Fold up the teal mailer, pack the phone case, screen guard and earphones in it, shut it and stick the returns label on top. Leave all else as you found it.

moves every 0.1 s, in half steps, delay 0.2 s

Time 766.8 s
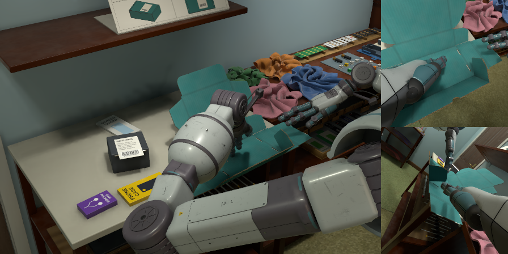C532 R603727618470595510408474472036t576627591i538678620m506689625e733692560 L548714552560577481539451422035t572372592i538323620m506310626e476684439

R461494526469514506500
R463492523469514506500t498501500 Lm485510509
R463488521467514509500
R461486524467514509500
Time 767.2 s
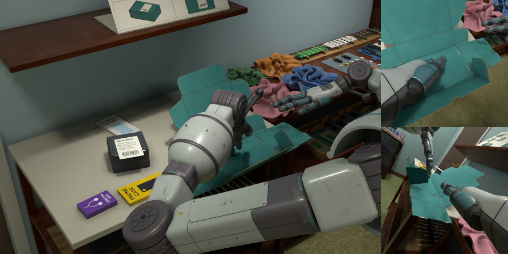C532 R596724624461592493409461490036t576627591i538678620m506689625e723698562 L548714552560578481539451422035t572372592i538323620m506311626e476684439

R461486524467514507500t500499500
R459484522467514507500t501500500
R459482524467514509500t498500500
R459480524467514509500t498501500e463504513
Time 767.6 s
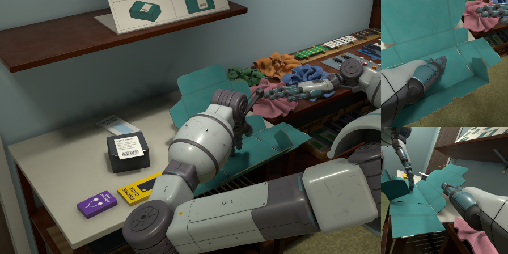C532 R589720628455586477411456507035t574628591i538678620m506689625e715700564 L548714552560578481539451422035t572372592i538323620m506310625e476684439

R459478524469514508500 Lm484510510
R457474524469514508500
R455474524467514507500
R459474524469514506500 Lm485512511
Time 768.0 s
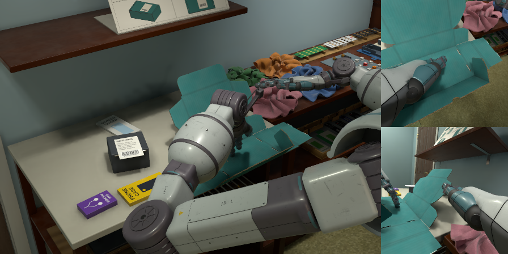C532 R579714632446574460416455530035t573628591i538678620m506689625e705702568 L548714552560577481539451422035t572372592i538323620m506310626e476684439

R474486518482508504500 Lm485514512
R489498508494504503500
Lm485513510
R498504502500500500500 Lm485510508
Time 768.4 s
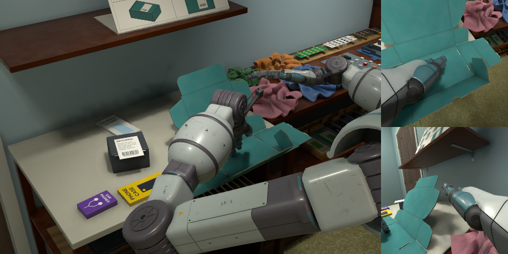C532 R572708635440564451420458543035t573628591i538678620m506689625e699703570 L548714552560578481539451422034t572372592i538323620m506311627e476684439

R498504502 Lm485509506
hold
hold
Rt513491505i499494506m500498503 Lm485511509
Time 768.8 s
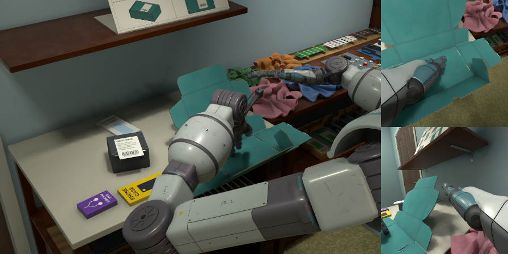C532 R572708635440563451420458544035t573628591i538678620m506689625e699703569 L548714552560578481539451422035t572372592i538323620m506311626e476684439

Rt527461525i496480520m500484515
Rt518424547i494467527m500470522
Rt477396557i494459527m500459522
Rt430393539i496470516m500461515
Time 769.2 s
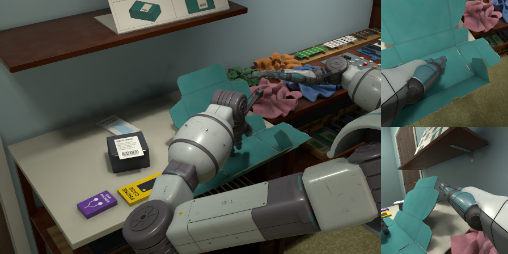C532 R572708635440563451420458544039t585619597i536671627m506686630e699703569 L548714552560578481539451422035t572372592i538323620m506311625e476684439

Rt435429518i498483508m500473508 Lm485510510
Rt455461500i499495502m500483503
Rt484485497 Lm485511510
Rt491494498 Lm484509509
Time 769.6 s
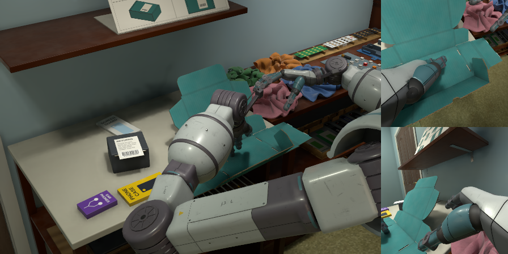C532 R572708635440563451420458544117t534496655i530631653m506636654e700703569 L548714552560578481539451422035t572372592i538323620m506311625e476684439

R494508501496500499500t496500500i500497501m500496500
R484518498489498495500
R475526495483498492500t499503501 Lm484509508
R471528494481498493500i500497500 Lm485509507
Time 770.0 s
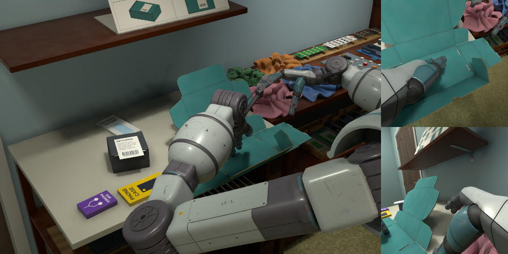C532 R572709635440563450420459544119t522488652i530629654m506629654e698703570 L548714552560577481539451422035t572372592i538323620m506310626e476684439

R473530492483496490500t500510502i500494501m500497500
R473530492483496490500t500501500i500499500m500499500
R468526488485494492500t500502500i500498500m500496500 Lm485510508
R460522475491490495500t500501499i500497500m500495500
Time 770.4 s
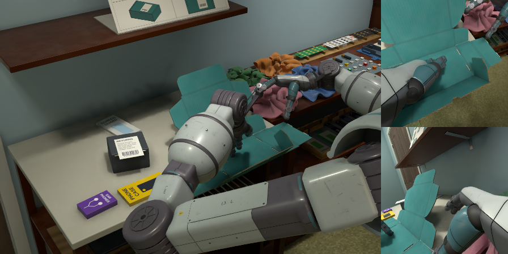C532 R567714632446559440417471547110t522494654i530623655m506626654e692703572 L548714552560577481539451422035t572372592i538323620m506310625e476684439

R455516470500488498500t500510502i500493502e467502507
R455510468504486499500t499500500i500500499m500499500e469500506
R464504475506488501500t500501499i500498499m500498500e472502504 Lm485510509
R475504479509490505500t500499499m500497500e482506498
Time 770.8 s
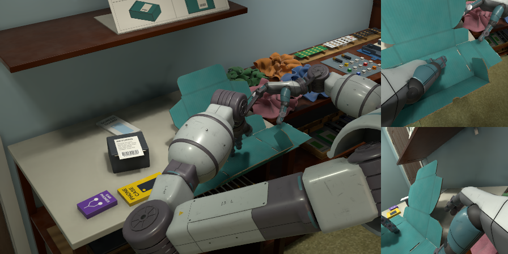C532 R559718626452557434413475542102t522498654i530620656m506621654e685703573 L548714552560578481539451422035t572372592i538323620m506311625e476684439

R486500484511490509500t500502499i500496500m500495500e491508495
R494500487518490514500t500502500m500498500e499510492
R496498486523492517500t500512501i500491501m500496500
R498496486523492517500t501526501i500482501m500491500
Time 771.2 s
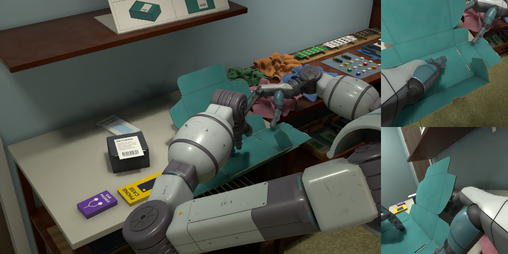C532 R555717621455560435411468532099t522498653i530617654m506618654e682705572 L548714552560578481539451422035t572372592i538323620m506310625e476684439

R498498484521490517500t501527500i500482500m500490500
R498496486521490517500t502534496i500477498m500486499
R496498484523486517500t499489499i500506499m499497500 Lm485510510
R494498487523482517500i500513500
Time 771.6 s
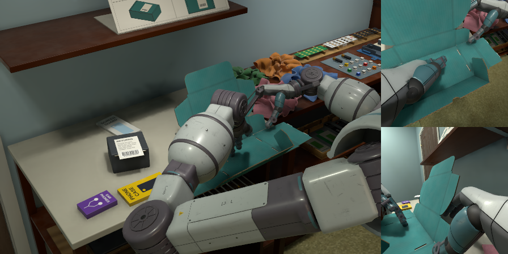C532 R555716618450565442415452520061t523523654i530599655m506609654e683708569 L548714552560577481539451422035t572372592i538323620m506310625e476684439

R492500489522476515500t498484501i501509501m500496501
R491500493520472511500t499495499i501504499m500497500
R489500495520470511500t500497499i501503499m500501500 Lm485511510
R488502502520470511500t500496500m500504500
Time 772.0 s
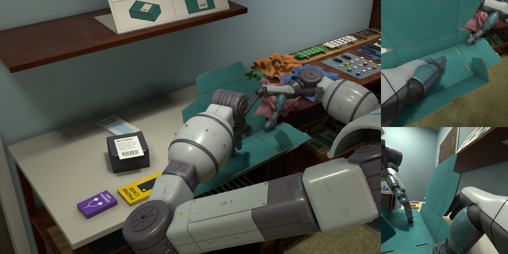C532 R554715615450568447420440498071t521513654i530606655m506604655e677709570 L548714552560577481539451422035t572372592i538323620m506310626e476684439

R487502508522472513500t500498500i500502500m500502500
R486502512522472515500t500499500
R482502513520472513500m500501500
R476500515520474511500m500501500 Lm485511509
